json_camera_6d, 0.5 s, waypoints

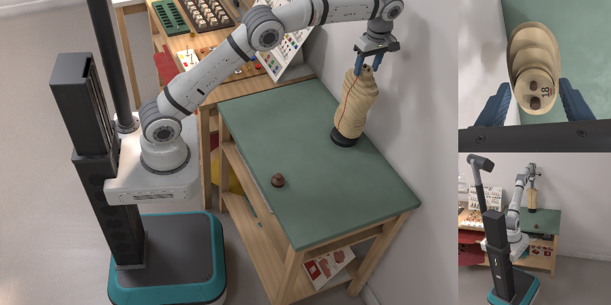R 442 -269 1342, -2 65 76, -93 27 -25, 57. Base. Camera 1156, 1 -65 -76
{"arm": {"position": [0.442, -0.269, 1.342], "rotation": [0.368, 0.708, -0.603, -0.930, 0.269, -0.251], "gripper": 0.057}, "base": [0.000, 0.000, 0.000]}

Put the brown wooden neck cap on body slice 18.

{"arm": {"position": [0.439, -0.282, 1.323], "rotation": [0.368, 0.709, -0.602, -0.930, 0.270, -0.251], "gripper": 0.057}, "base": [0.000, 0.000, 0.000]}
